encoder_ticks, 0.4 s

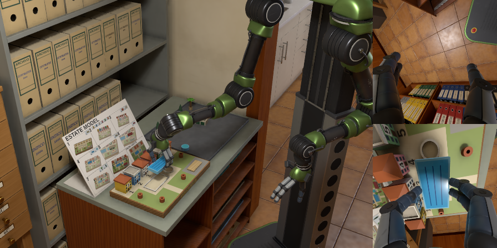R joints -2 10 78 -38 -74 -107, 552 -269 899, 0 0 -100, -42 91 0, 51, tips 0 -34 145, 12 34 146, -12 34 147. L joints -3 -41 125 0 -99 3, 236 216 923, 43 0 -90, -90 1 -43, 126, tips 0 75 145, 12 -74 147, -12 -74 147. Torso joints 792. Base. Camera 1261 1211 2095, -42 -74 -52, -87 49 0
2023,2160,2941,1613,1201,833,51,0,-34,145,12,34,146,-12,34,147,2016,1586,3472,2052,923,2078,126,0,75,145,12,-74,147,-12,-74,147,792,0,0,2048

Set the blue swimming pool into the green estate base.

2003,2228,2756,1597,1321,877,36,0,-22,142,12,24,145,-12,24,145,2016,1585,3473,2052,924,2078,126,0,75,145,12,-74,147,-12,-74,147,792,0,0,2048
